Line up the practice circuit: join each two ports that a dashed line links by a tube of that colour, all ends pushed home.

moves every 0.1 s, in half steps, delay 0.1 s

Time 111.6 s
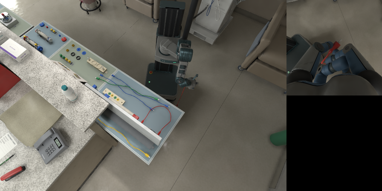C566 R612859444556573538499547412004t500483663i483500625m500506653r523500595e568747443

hold
hold
hold
hold
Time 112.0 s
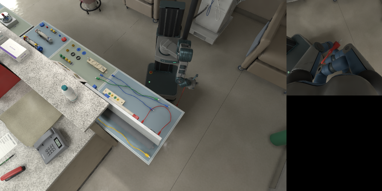C566 R612859444557573538499547412004t500483663i483500625m500506653r523500595e568747443

hold
hold
hold
hold
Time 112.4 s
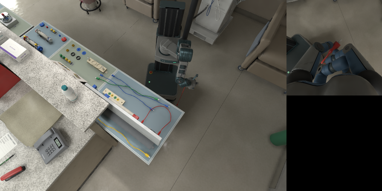C566 R612859444556573538499547412004t500483663i483500625m500506653r523500595e568747443

hold
hold
hold
hold
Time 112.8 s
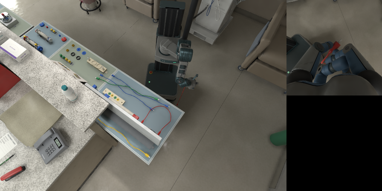C566 R612859444556573538499547412004t500483663i483500625m500506653r523500595e568747443

hold
hold
hold
hold
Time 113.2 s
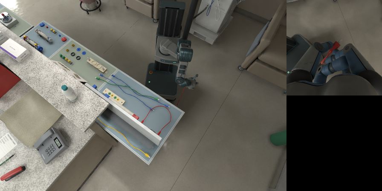C566 R612859444557573538499547412004t500483663i483500625m500506653r523500595e568747443

hold
hold
hold
hold
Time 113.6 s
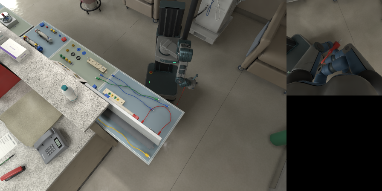C566 R612859444557573538499547412004t500483663i483500625m500506653r523500595e568747443

hold
hold
hold
hold
hold
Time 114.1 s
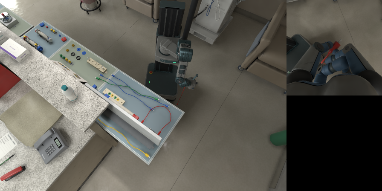C566 R612859444557573538499547412004t500483663i483500625m500506653r523500595e568747443

Re492494480
Re488492470
Re487492471
Re488494476
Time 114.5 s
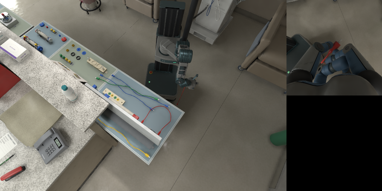C566 R612859444556573538499547412004t500483663i483500625m500506653r523500595e566746440

Re488496476
Re488496478
Re489498480
Re488498481
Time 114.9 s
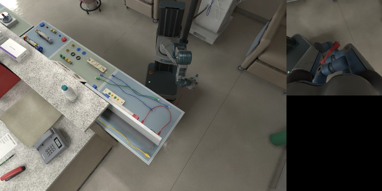C566 R612859444556573538499547412004t500483663i483500625m500506653r523500595e564745435

hold
Re490500487
hold
R499500501e488502490
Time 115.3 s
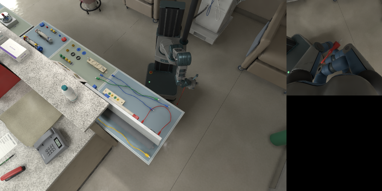C566 R612859444556573538499547412004t500483663i483500625m500506653r523500595e562745432

Re486504494
hold
Re490504501
hold
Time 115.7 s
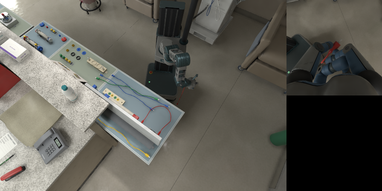C566 R612859444556573538499547412004t500483663i483500625m500506653r523500595e560745430

R497496500e484502507
R500486500e488492511
R497474500499502501500
R496462498500502503500
